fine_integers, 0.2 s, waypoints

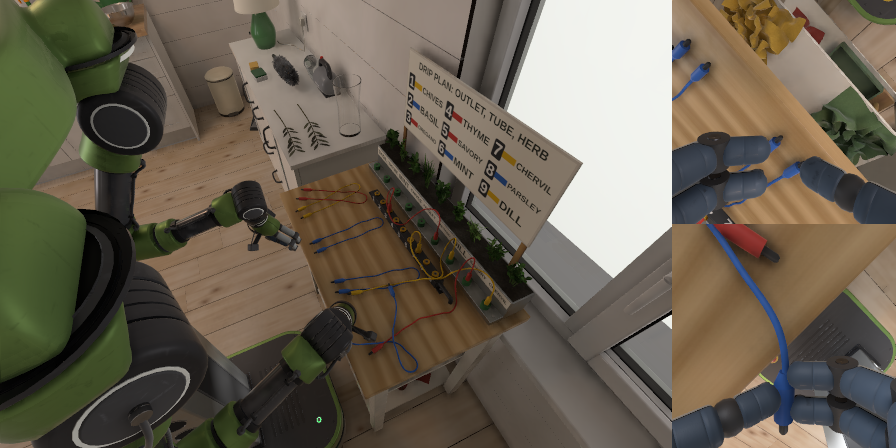R 300 -95 800, -5 5 -100, -67 -74 0, 4, tips 0 -10 126, 12 10 130, -12 10 130. L 271 209 842, 44 -21 -87, -53 72 -44, 18, tips 0 18 129, 12 -16 130, -12 -17 131. Base. Camera 243 -390 1608, 18 62 -77, 92 -38 -9
29964,-9497,79985,-29009,11236,1015,353,0,-1048,12594,1151,1033,12968,-1151,997,12992,27053,20891,84179,-9196,25799,-5075,1760,0,1812,12946,1151,-1641,13045,-1152,-1675,13078,0,0,0

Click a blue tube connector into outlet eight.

29578,-12744,80572,-29047,11251,1023,0,0,314,11686,1152,-174,12287,-1152,-294,12230,27066,20903,84168,-9203,25803,-5086,1805,0,1771,12941,1152,-1663,13058,-1151,-1703,13091,2,23,1
